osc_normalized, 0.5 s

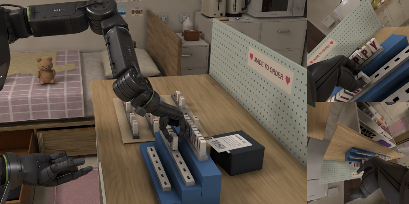R 453 -297 225, 94 22 25, 2 71 -71, 29, tips 12 11 104, 12 68 105, 5 37 62, -9 34 56, -18 33 50. L 612 59 110, 15 2 -99, -94 -31 -15, 10, tips 12 -26 104, 20 -49 106, 5 -49 105, -9 -36 47, -18 -35 43. Base. Camera 650 -930 627, -9 92 -38, 99 10 1

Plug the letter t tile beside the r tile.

[0.000, 0.000, 0.000, 0.000, 0.000, 0.000, 0.28, 0.000, 0.000, 0.000, 0.000, 0.000, 0.000, 0.000, 0.000, 0.000, 0.000, 0.000, 0.000, 0.000, 0.000, 0.000, 0.000, -0.001, -0.045, 0.000, 0.000, 0.000, 1.00, 0.012, -0.122, -0.073, -0.012, 0.071, -0.038, -0.005, 0.061, -0.040, 0.001, 0.002, 0.007, 0.000, 0.000, 0.000, 0.000, 0.000, 0.000]
